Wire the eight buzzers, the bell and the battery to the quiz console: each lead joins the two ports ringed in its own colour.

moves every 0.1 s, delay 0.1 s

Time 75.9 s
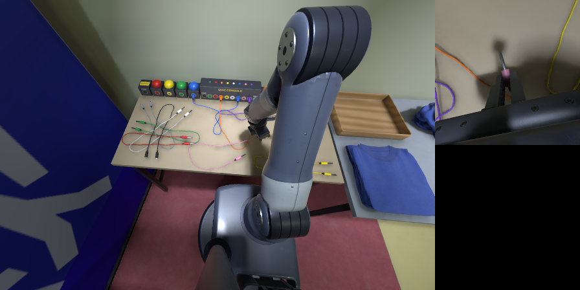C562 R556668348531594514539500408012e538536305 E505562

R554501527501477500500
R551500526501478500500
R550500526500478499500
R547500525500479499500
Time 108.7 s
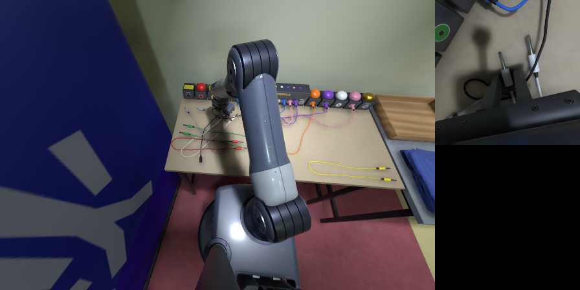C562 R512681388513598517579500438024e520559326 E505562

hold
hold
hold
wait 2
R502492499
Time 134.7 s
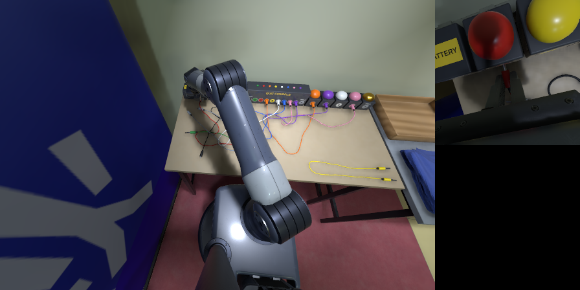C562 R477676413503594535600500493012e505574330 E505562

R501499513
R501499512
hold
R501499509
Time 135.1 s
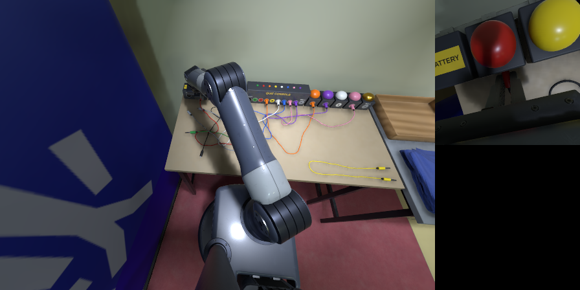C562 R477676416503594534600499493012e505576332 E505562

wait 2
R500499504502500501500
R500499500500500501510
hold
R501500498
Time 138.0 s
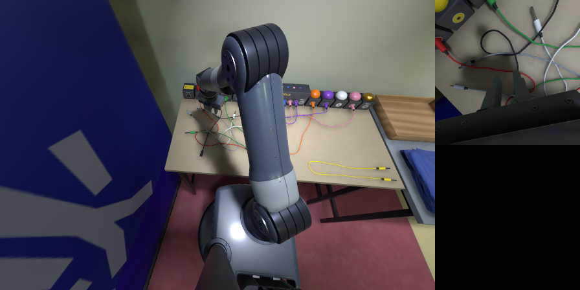C562 R498661376507598517589501455022e518544311 E505562

R536508442493517504500
R535510444494516504500
R534510447495514504500
R531510451495513504500
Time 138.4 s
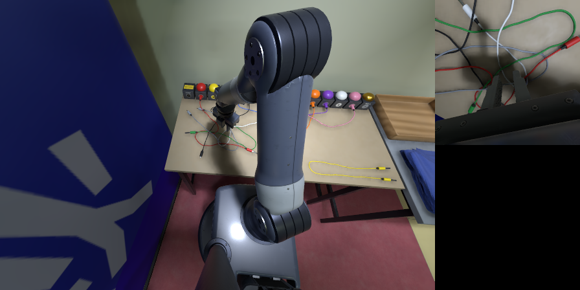C562 R513663352504600506575501434022e526536302 E505562

R523508464496510503500
R515506476498507502500
R507503489
R503502496
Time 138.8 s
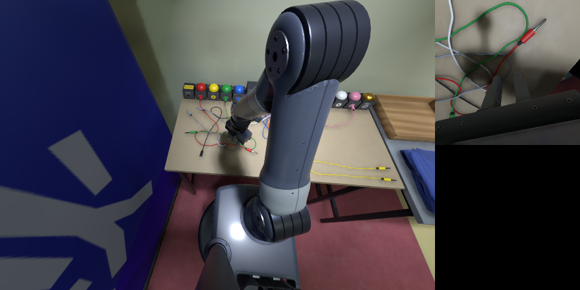C562 R523666336500600501564501423022e532533298 E505562

hold
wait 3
R500501500
R500502501
hold
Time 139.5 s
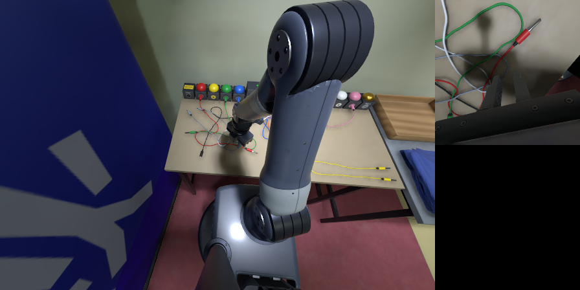C562 R524666335500600501564501423022e532533298 E505562

hold
hold
R499505499500510500500
R497510499499521500500
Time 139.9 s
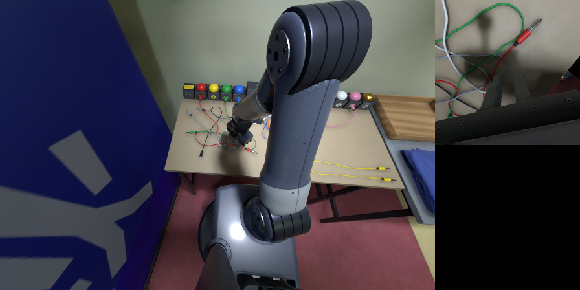C562 R524667335500600501564501423022e532533299 E505562

R494514498499530500500
R493517498500536500497
R494521498501536501500
R494523498501534501500
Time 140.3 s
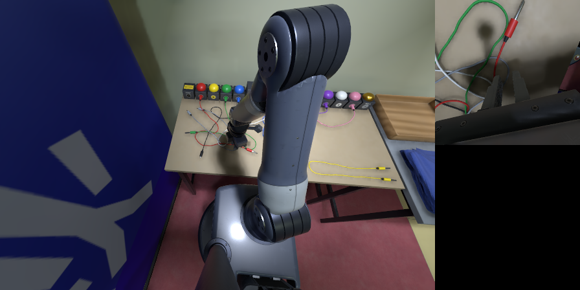C562 R521672334500600500527500404019e529536303 E505562

R496520498500522500500
R499516499500509500500
R501511500
R501507500500500500481
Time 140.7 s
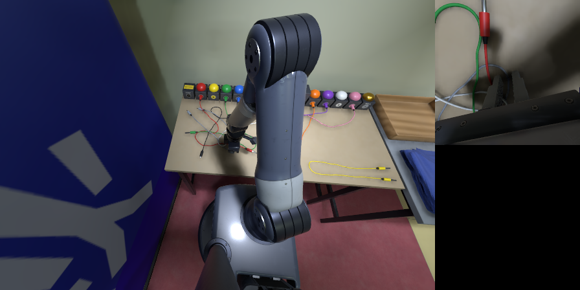C562 R519680334500600500494500400019e526542310 E505562

R500504500
hold
hold
hold
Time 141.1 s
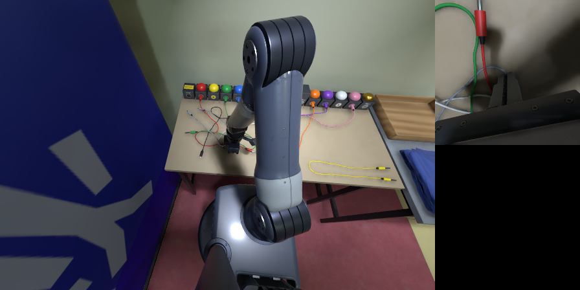C562 R519682334500600499493499400003e525543312 E505562

hold
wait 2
R500497500
R501489498
R504476491500498500500
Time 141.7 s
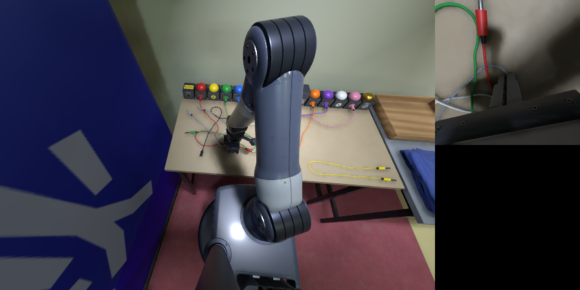C562 R519680333500600500493500400003e526541309 E505562

R507465486500497500500
R512460483500496500500
R516459482500496500500
R517460481500495500500
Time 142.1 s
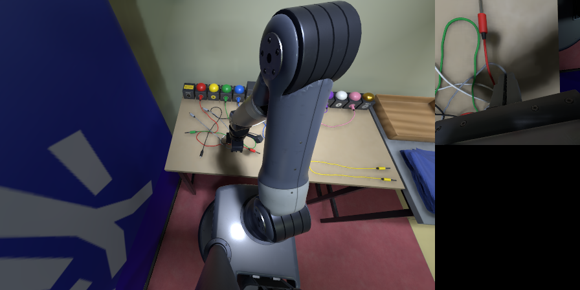C562 R522667329500600501497501400003e531532296 E505562

R516460481499495500500
R517459481499495500500
R518458481500495500500
R518458481500495499500
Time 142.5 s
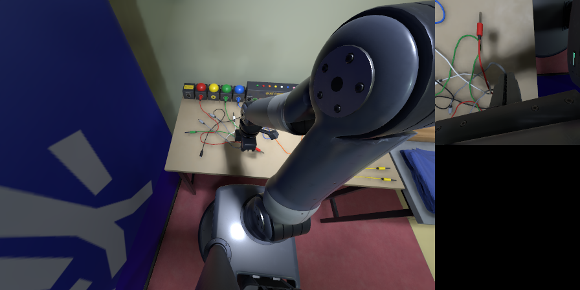C562 R529649321499600500505500400003e539523272 E505562

R517458481499495499500
R517458481499494500500
R518457481500494500500
R518456480500495499500
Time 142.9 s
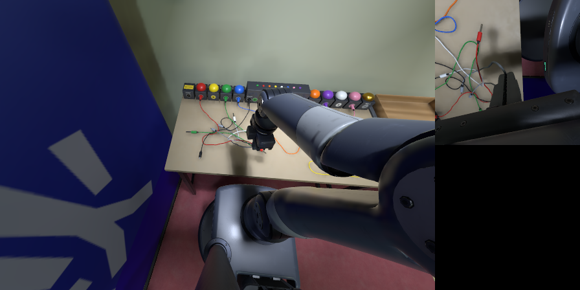C562 R536630313499600500513501401003e543523245 E505562

R518456480499495499500
R520456482499494500500
R523456485499493500500
R529457489500491499500
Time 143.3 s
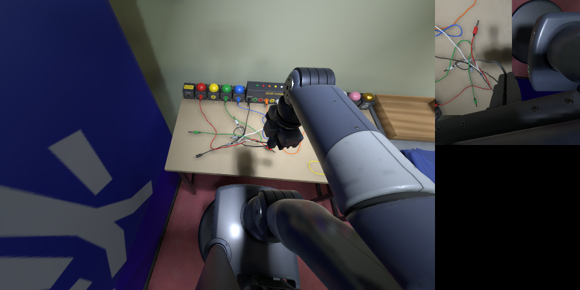C562 R544611304499600501521501402003e540528224 E505562

R535461496500490498500
R541466504500489498500
R545471511500487497500
R548477518500486497500
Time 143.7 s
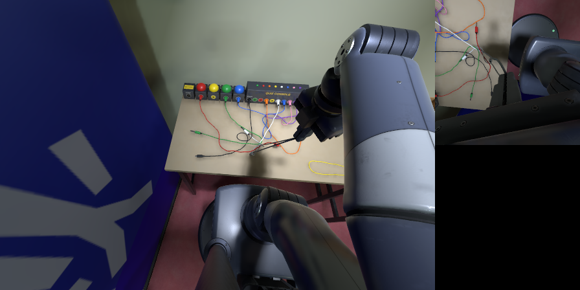C562 R558593302500600501535501406003e530529222 E505562

R550483523500486497500
R550487525501486497500
R550487525502486497500
R549487525502486497500
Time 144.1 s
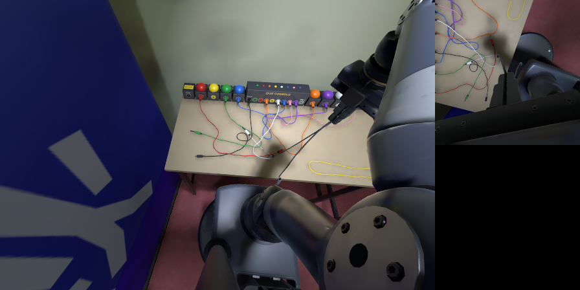C562 R579584310503600503554500416003e530524239 E505562

R549487525501486497500
R548488524501487498500
R544489522502488498500
R533491517502490498500
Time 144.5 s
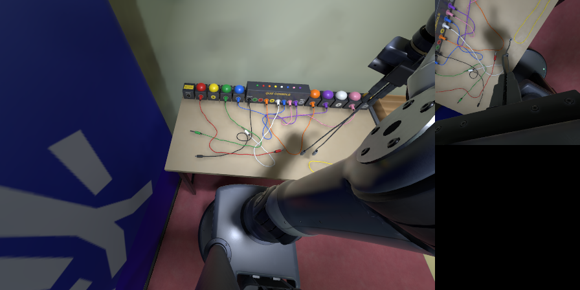C562 R599577320505600505570500429003e540522254 E505562

R521495511501493499500
R510498505
hold
R500501500
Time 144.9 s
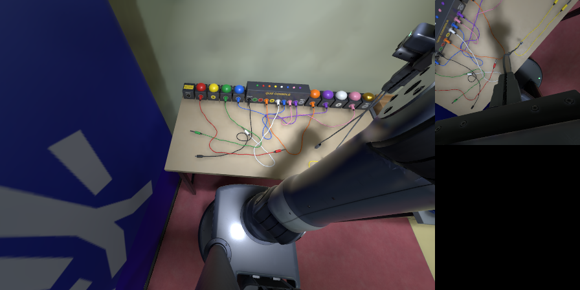C562 R609574326505600508578501437003e547522261 E505562

hold
hold
hold
hold
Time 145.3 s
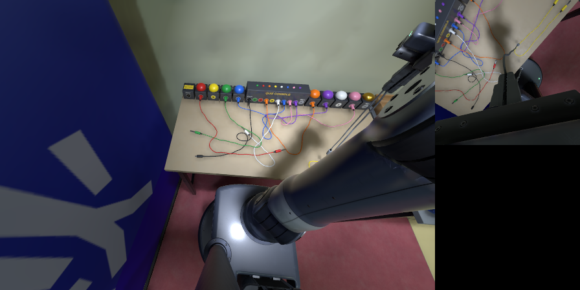C562 R610574326506600508578501437003e547522262 E505562

hold
hold
hold
hold
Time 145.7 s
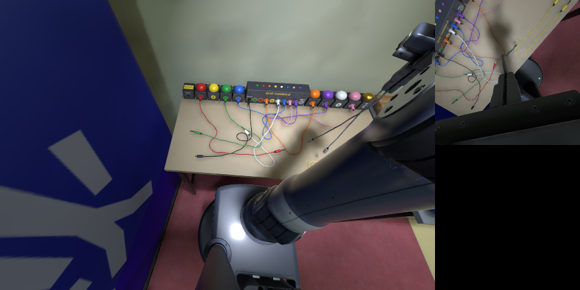C562 R610574326506600508578501437003e547522262 E505562

hold
hold
hold
hold
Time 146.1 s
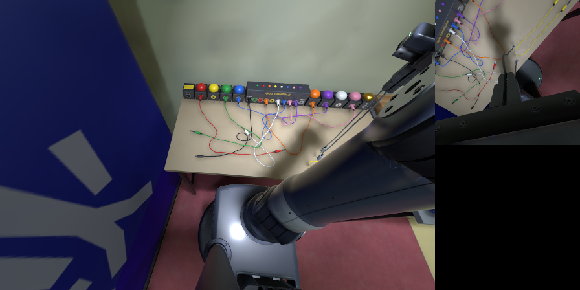C562 R610574326506600508578501437003e547522262 E505562

hold
hold
hold
hold
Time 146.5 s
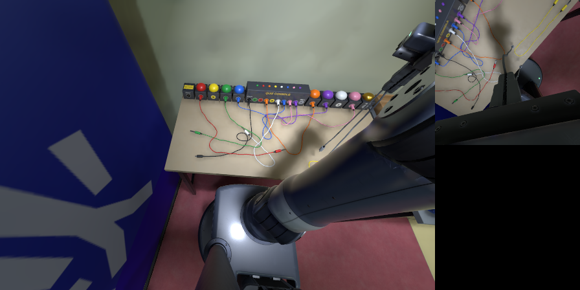C562 R610574326506600508578501437003e547522262 E505562

hold
hold
hold
hold
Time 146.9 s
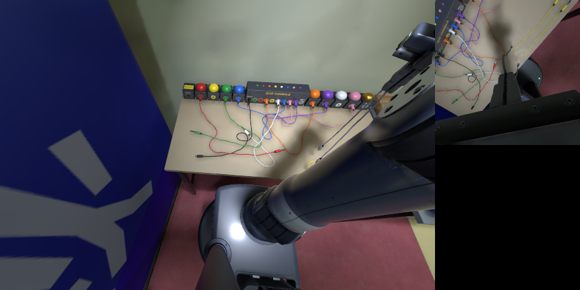C562 R610574326506600508578501437003e547522262 E505562

hold
hold
hold
hold
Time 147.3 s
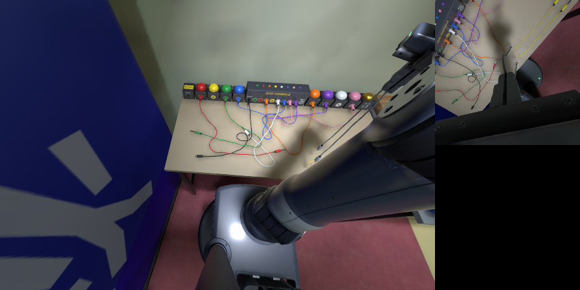C562 R610574326506600508578501437003e547522262 E505562

hold
hold
hold
hold
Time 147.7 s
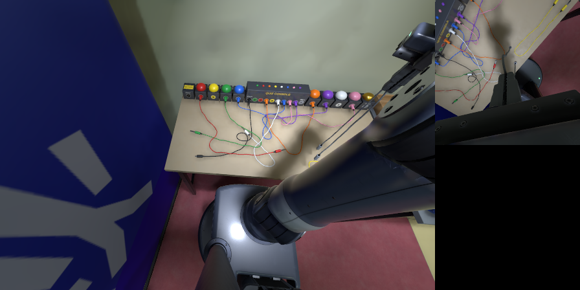C562 R610574326506600508578501437003e547522262 E505562

hold
hold
hold
hold
